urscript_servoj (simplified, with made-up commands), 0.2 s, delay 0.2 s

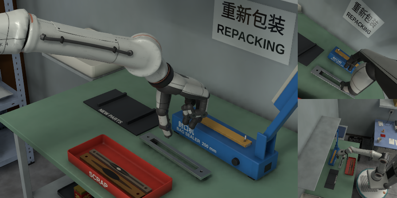R joints 27 4 107 4 37 -31, 610 -229 111, 3 -2 -100, 96 -26 3, 55, tips 21 29 177, 34 104 178, 9 105 178, -14 57 94, -30 55 84. Torso joints 337. Base. Camera -336 -787 791, 72 50 -48, 57 -82 0
servoj([0.4764, 0.0660, 1.8685, 0.0723, 0.6430, -0.5376])
rq_move(153)
set_thumb([0.021, 0.029, 0.177])
set_index([0.034, 0.104, 0.178])
set_middle([0.009, 0.105, 0.178])
set_ring([-0.014, 0.057, 0.094])
set_little([-0.030, 0.055, 0.084])
set_torso([0.337])
set_base([0.000, 0.000, 0.0000])

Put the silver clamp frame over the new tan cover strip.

servoj([0.4764, 0.0722, 1.9656, 0.1409, 0.5451, -0.5613])
set_index([0.034, 0.105, 0.178])
set_ring([-0.014, 0.057, 0.093])
